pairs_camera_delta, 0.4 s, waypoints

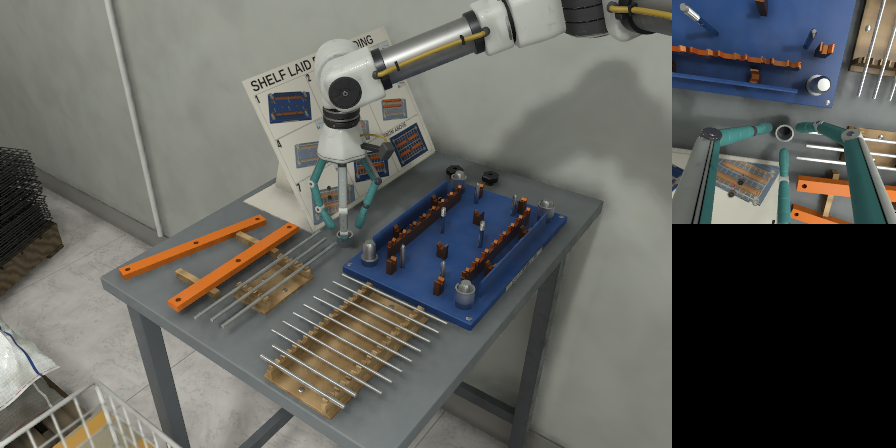R 16 5 1101, 3 84 55, -88 29 -38, 41, tips 0 -27 199, 23 13 200, -24 14 200. Base. Camera 640, -3 -84 -55

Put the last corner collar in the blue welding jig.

position x=+0 y=+15 z=+9 rotation rx=+0.0 ry=+0.0 rz=+0.1 grip=-1 thumb thumb_x=+0 thumb_y=+1 thumb_z=+0 index index_x=+0 index_y=+0 index_z=-1 middle middle_x=+0 middle_y=+0 middle_z=+0 | base forward=+0 left=+0 turn_left=+0.0
